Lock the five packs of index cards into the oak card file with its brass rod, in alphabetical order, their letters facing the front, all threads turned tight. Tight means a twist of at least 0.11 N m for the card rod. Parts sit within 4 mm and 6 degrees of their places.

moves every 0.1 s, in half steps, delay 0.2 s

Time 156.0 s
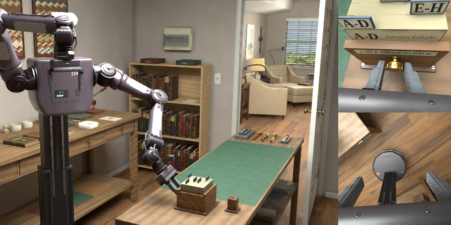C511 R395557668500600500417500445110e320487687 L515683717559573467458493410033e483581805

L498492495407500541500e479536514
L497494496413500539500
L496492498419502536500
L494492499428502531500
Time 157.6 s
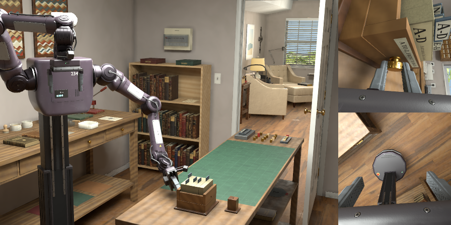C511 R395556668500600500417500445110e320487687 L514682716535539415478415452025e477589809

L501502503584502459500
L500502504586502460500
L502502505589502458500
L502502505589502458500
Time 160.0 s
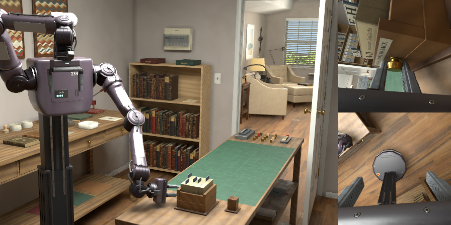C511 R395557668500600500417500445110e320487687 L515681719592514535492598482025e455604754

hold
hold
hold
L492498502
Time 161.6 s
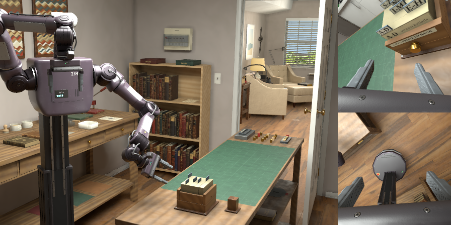C511 R395556668500600500417500445110e320487687 L501664725584552516469570436070e472600794

hold
L496498503
hold
hold
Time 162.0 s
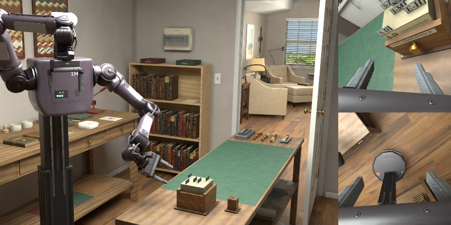C511 R395557667500600500417500445110e320487687 L501664725584552517469571436070e472600794

hold
hold
hold
hold
hold
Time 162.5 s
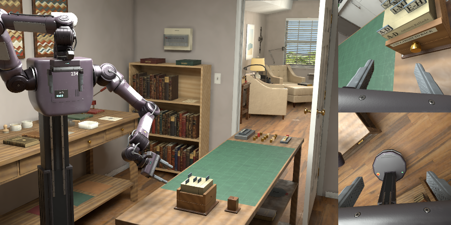C511 R395557667500600500417500445110e320487687 L501664725584552517469571436070e472600794

hold
hold
hold
hold
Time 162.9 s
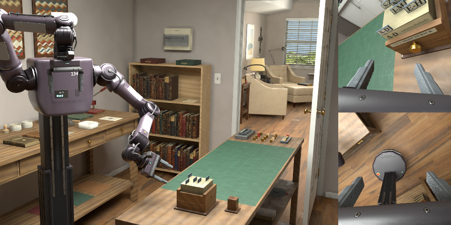C511 R395557668500600500417500445110e320487687 L501664725584552517469571436070e472600794

hold
hold
hold
hold
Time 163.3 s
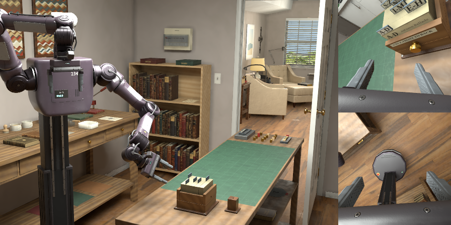C511 R395557668500600500417500445110e320487687 L501664725584552517469571436070e472600794

done
